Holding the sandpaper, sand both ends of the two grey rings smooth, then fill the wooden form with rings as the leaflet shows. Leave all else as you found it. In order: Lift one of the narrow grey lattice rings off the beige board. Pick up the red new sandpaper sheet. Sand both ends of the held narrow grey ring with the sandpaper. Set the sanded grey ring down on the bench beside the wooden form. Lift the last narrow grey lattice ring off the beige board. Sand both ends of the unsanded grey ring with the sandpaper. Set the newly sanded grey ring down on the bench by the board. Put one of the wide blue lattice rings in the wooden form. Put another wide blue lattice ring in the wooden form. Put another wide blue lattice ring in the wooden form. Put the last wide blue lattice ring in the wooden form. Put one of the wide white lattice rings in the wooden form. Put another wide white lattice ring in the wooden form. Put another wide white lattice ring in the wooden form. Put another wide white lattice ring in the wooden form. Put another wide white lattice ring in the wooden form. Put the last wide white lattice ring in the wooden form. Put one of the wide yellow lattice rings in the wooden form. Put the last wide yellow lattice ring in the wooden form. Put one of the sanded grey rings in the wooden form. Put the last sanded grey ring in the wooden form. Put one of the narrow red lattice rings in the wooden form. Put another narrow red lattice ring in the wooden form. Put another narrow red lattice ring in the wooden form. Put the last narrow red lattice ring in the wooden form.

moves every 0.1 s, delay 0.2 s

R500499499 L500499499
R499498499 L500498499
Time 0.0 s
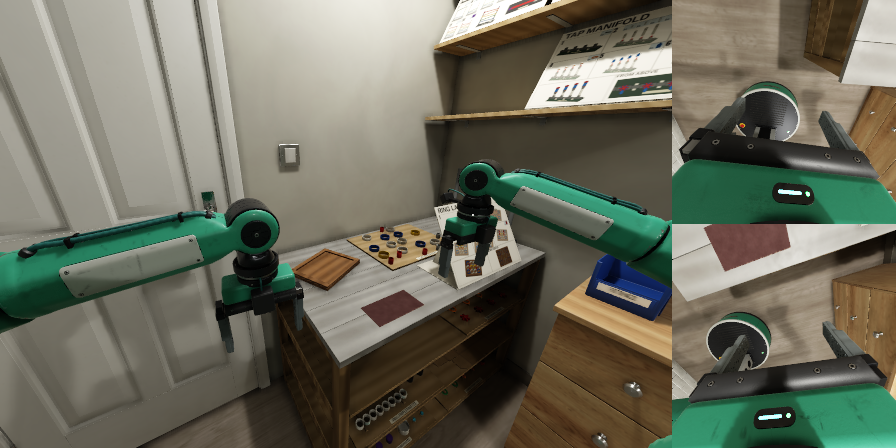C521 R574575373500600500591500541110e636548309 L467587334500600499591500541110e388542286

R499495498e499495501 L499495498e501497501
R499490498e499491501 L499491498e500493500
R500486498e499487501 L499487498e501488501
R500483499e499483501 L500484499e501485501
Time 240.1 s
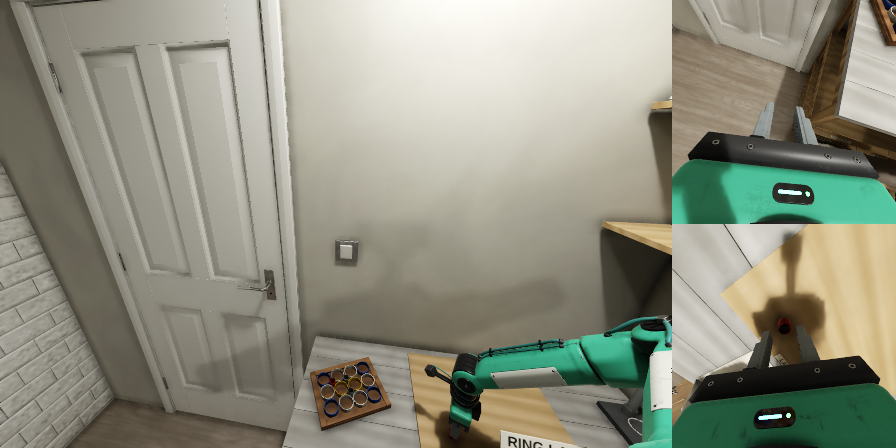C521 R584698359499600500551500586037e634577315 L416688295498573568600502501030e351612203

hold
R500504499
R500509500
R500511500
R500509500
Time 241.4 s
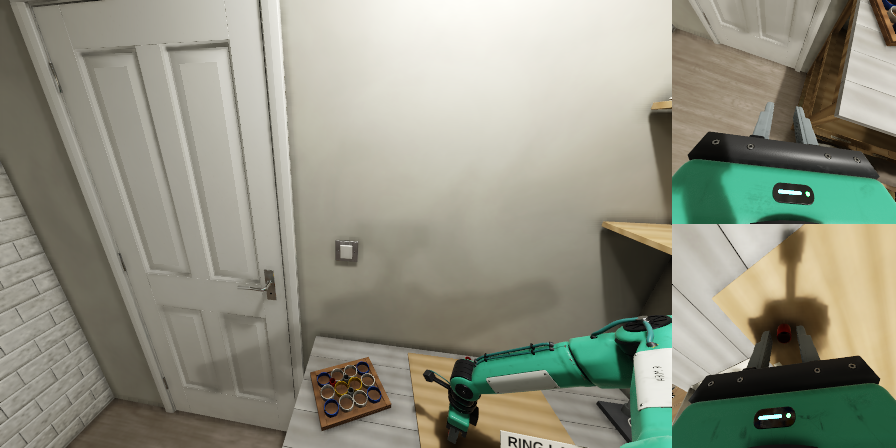C521 R584703359500600500551500586020e631580318 L416687296498573568600502501030e351612203

hold
hold
R500490499
R499480500
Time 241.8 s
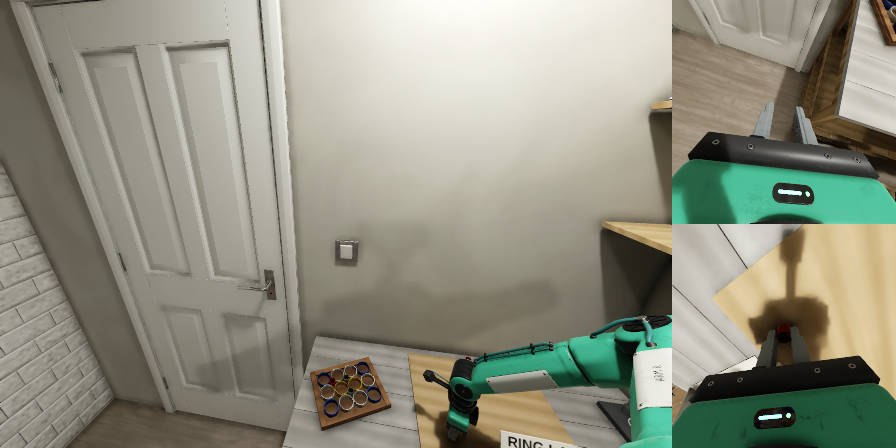C521 R584703359500600500551500586020e631580318 L416688295498573568600502501030e351612203

R494468501
R487464502500499500500
R472472507500497500500
R457486512500496500500e480503525
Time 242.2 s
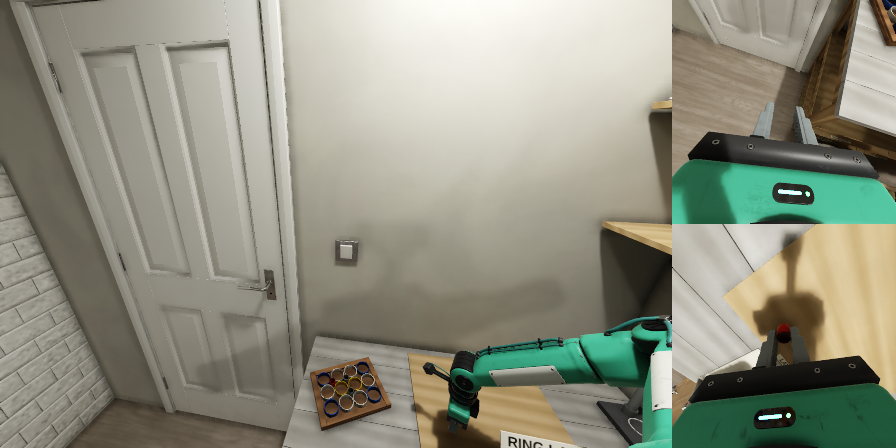C521 R582692360500600500550500586020e635576314 L416687296498573568600502501030e351612203

R448496514500496500500
R447498515500495500500
R448499513500495500500
R448498514501495500500
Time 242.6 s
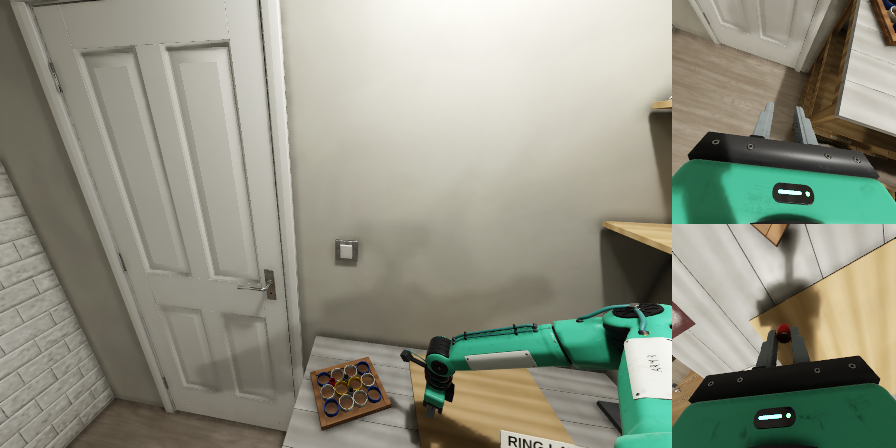C521 R560688366500600500544500590020e625578325 L416687295498574568600502501030e351612203

R448498514501496500500e460508531
R448499514500496500500
R448499514500495500500
R449499513500495500500
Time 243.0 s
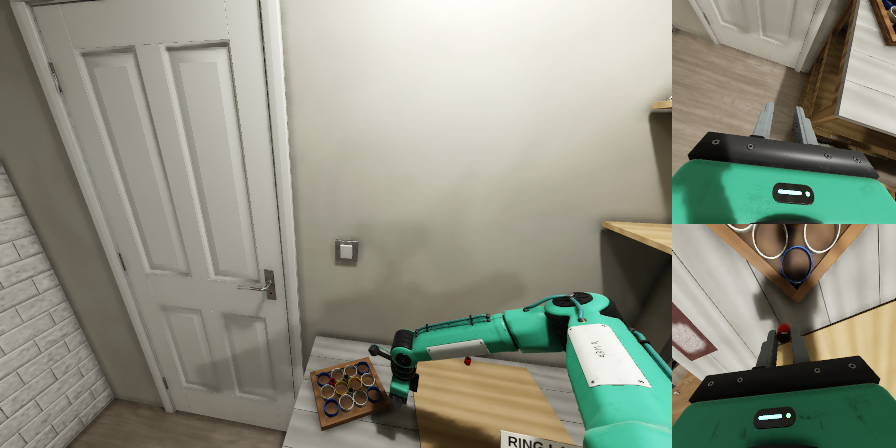C521 R538689373500600500538500592020e610582337 L416687295498573568600502501030e351612203

R449498514501495501500
R449499514501496501500e454507520
R448499514500496500500
R449499514500496500500
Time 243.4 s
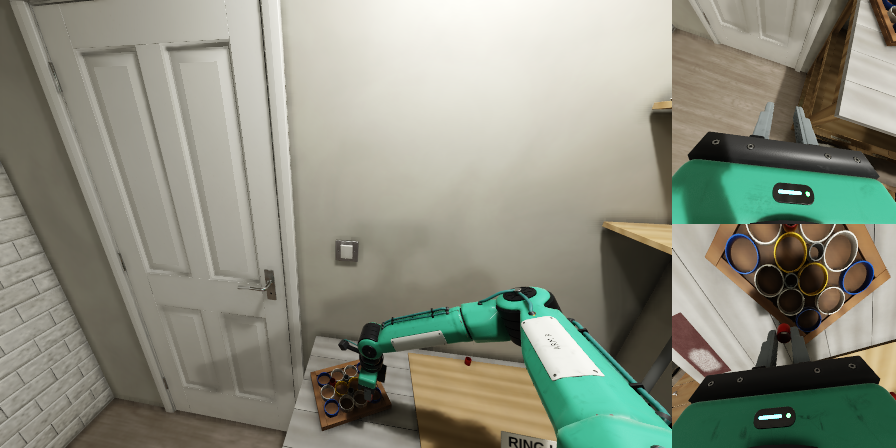C521 R519688378500600500533500595020e592585346 L416687295498573568600502501030e351612203

R457505511501496500500
R467513508501497500500
R482517504
R494516502500499501500
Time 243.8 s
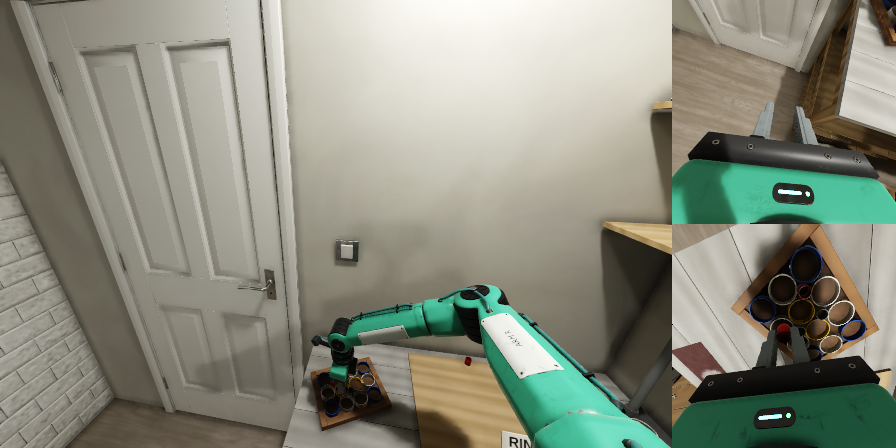C521 R501691383500600500527500596020e575590351 L416687295498573568600501501030e351612203

R501509500
R501503499
hold
hold
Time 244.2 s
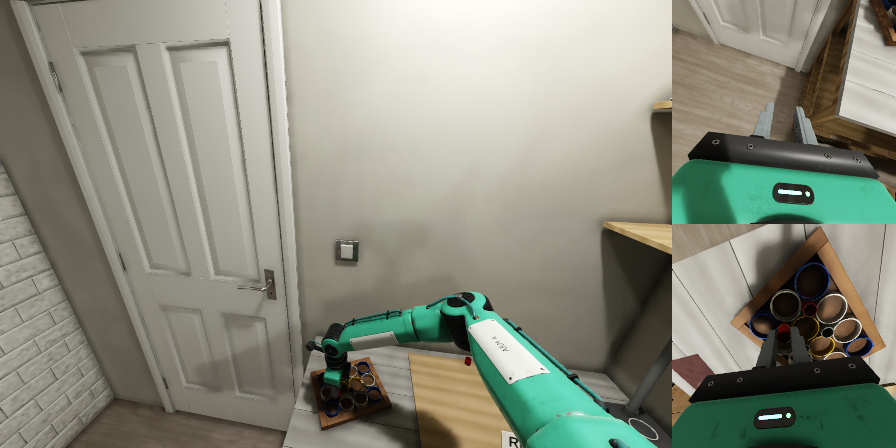C521 R499696384500600500527500596020e572593350 L416687295498573568600501501030e351612203

R501499499
hold
R502499499
R502499499
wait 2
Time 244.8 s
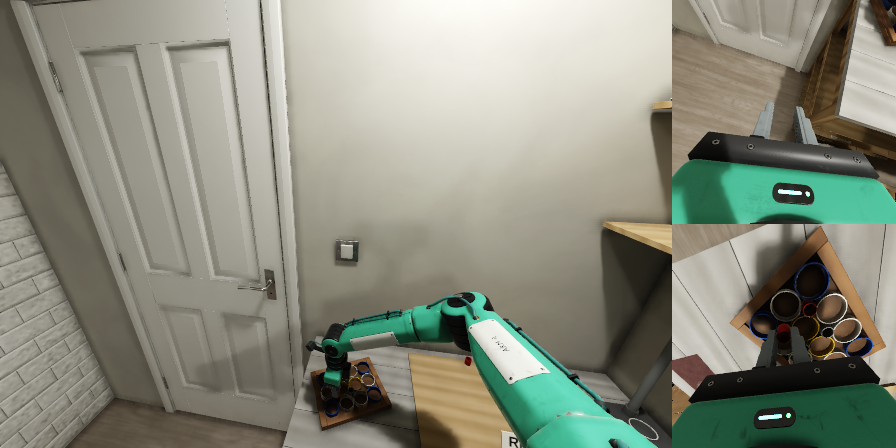C521 R499696384500600500527500596020e572593350 L416687295498573568600501501030e351612203

hold
R501500499
R501503500
R501504500
R500504499
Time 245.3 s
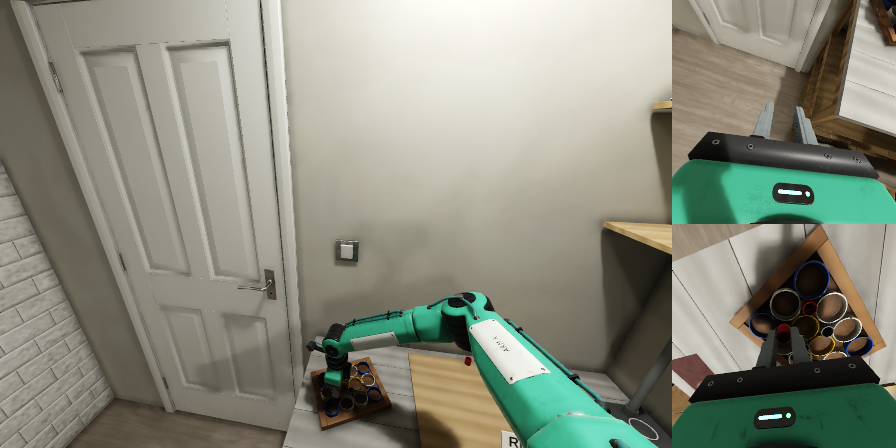C521 R500696384500600500527500596020e572593350 L416687295498573568600501501030e351612203

R500504499e494501501
R500505499
R500504499
R501504499
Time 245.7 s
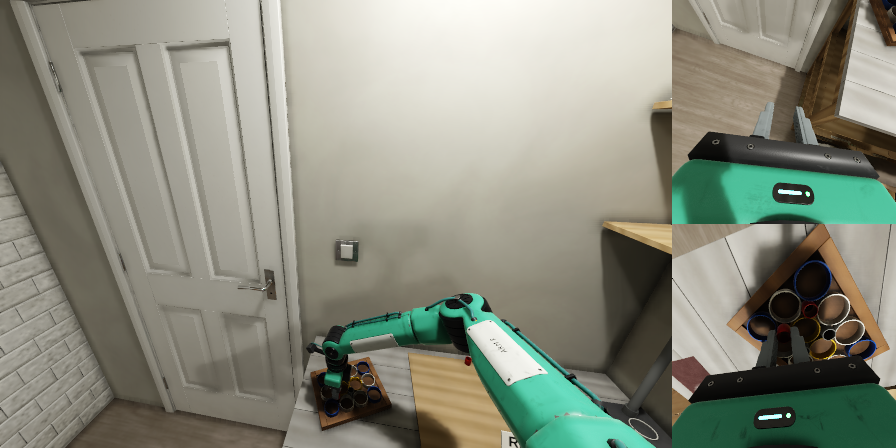C521 R499699384500600500527500596020e571593350 L416687295498573568600501501030e351612203

R501504499
R501505499
R501504499
hold
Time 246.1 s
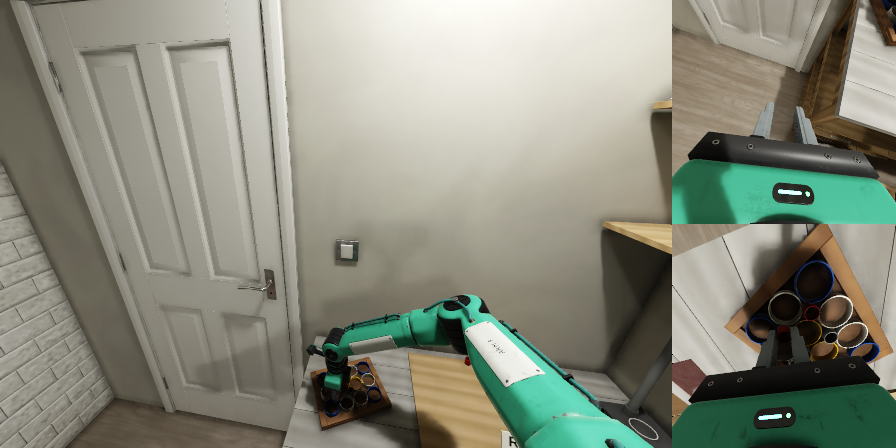C521 R500701384500600500527500596020e570595350 L416687295498573568600501501030e351612203

R500499499500500500510
R501499499500500500504
hold
hold
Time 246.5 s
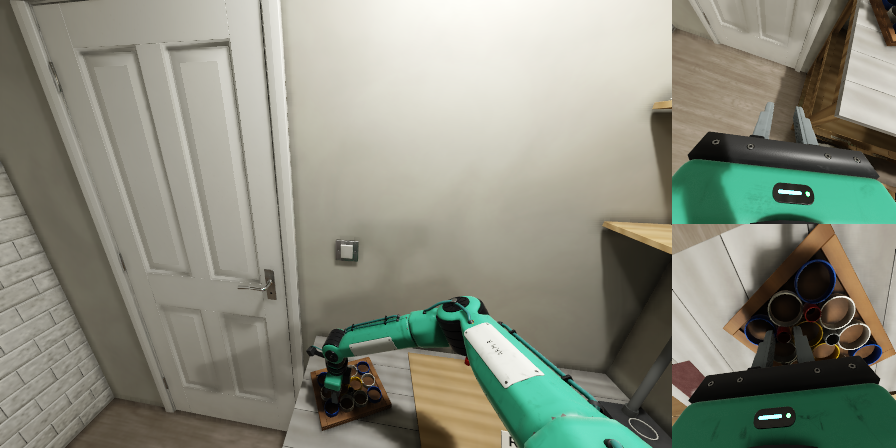C521 R500701384500600500527500596024e570595350 L416687295498573568600501501030e351612203

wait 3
R500490499500500500507
R501480499
R506470498501499500500
R514468495500496500500
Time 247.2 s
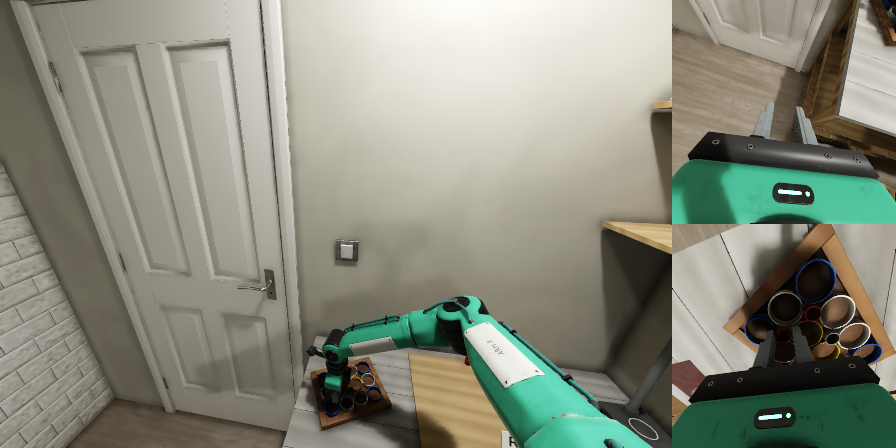C521 R500699384500600500527500596031e572593350 L416687295498573568600501501030e351612203

R527477491500490500500e527481498
R539490486500484500500
R546498483500481500500
R548500483499480500500
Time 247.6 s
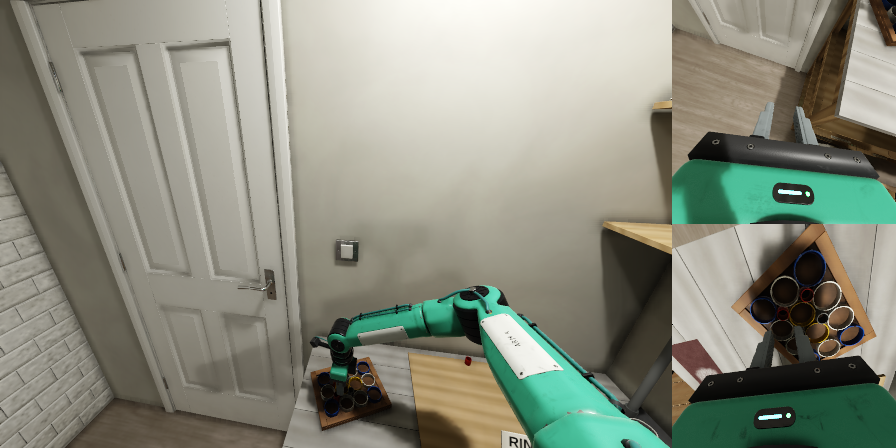C521 R510689380500600501513499599031e584586349 L416687295498573568600501501030e351612203

R550500483499480500500
R549500483500481500500
R549500483500481500500
R549501482500481499503e534490481
